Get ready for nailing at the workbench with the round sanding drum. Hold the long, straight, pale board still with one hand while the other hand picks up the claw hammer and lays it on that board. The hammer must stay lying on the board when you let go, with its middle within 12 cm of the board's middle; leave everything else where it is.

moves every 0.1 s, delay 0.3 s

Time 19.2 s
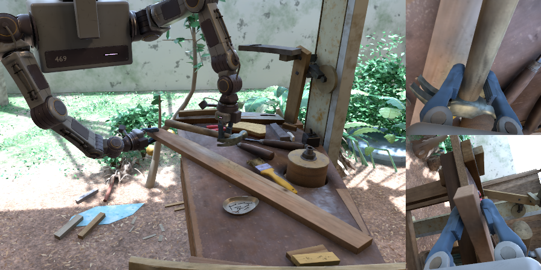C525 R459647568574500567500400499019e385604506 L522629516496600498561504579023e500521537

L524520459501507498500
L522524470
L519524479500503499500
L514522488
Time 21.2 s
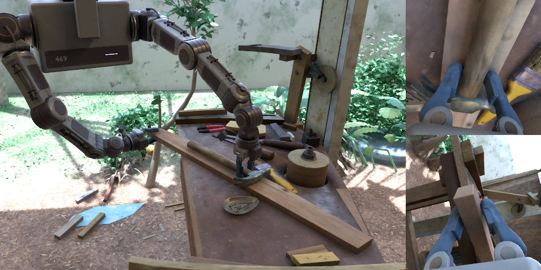C525 R459647568574500568500400499019e385604506 L537643487501600505574496567034e496561528

hold
R500500500500500500540 L498500500
R500500500500500500540 L499495500
R500500500500500500540 L499486500
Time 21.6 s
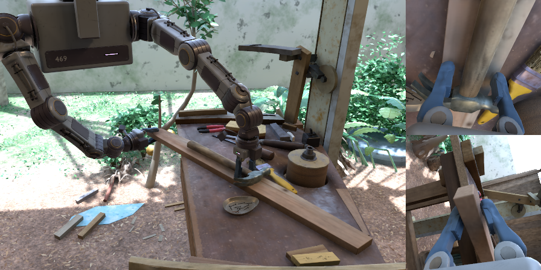C525 R459647568574500568500400499019e385604506 L537643487501600504574496567050e496561528

R500500500500500500540 L499474501
R498500498500500500538 L496463504500500500522
R494500494 L491455511
R485500487 L484451518
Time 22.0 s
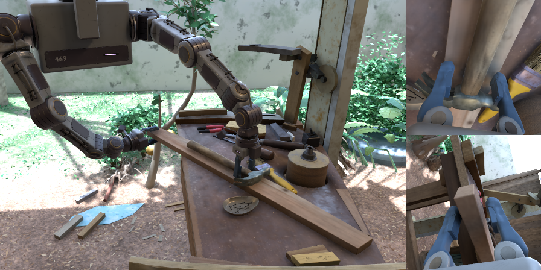C525 R459647568574500568500400499038e385604506 L536641487501600505574496567051e496559528

R475500478 L478449524
R468500471 L477454525
R464500467 L481463521
R467500470 L487476515
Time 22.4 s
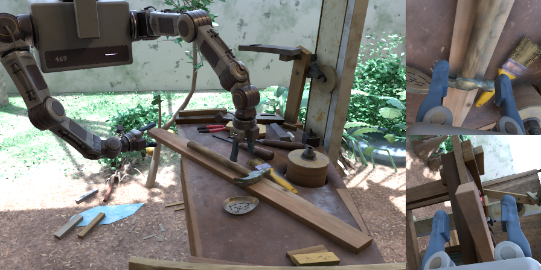C525 R458647566574500568500400499069e384603504 L534629489501600504574496567062e496540526

R474500476e480495476
R483500484 L497495504
hold
hold
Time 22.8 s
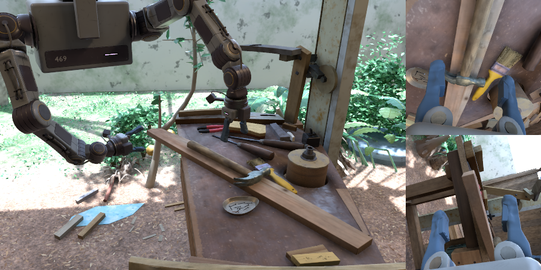C525 R446647555574500567500400500071e378602493 L527616496501600504574496567072e492521529

hold
R500500500
hold
hold
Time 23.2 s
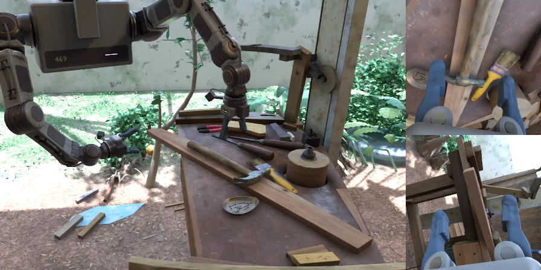C525 R443647552574500568500400500071e375601489 L527615497501600505574496567072e492520530

hold
hold
hold
hold
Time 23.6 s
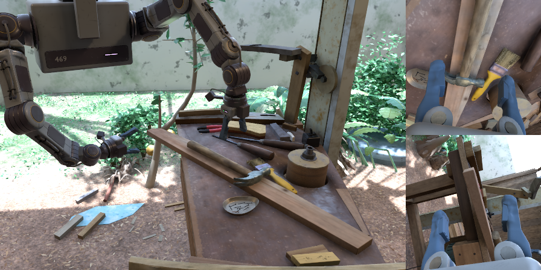C525 R443647552574500568500400499071e375601489 L527615497501600505574496567072e492520530

hold
hold
hold
hold
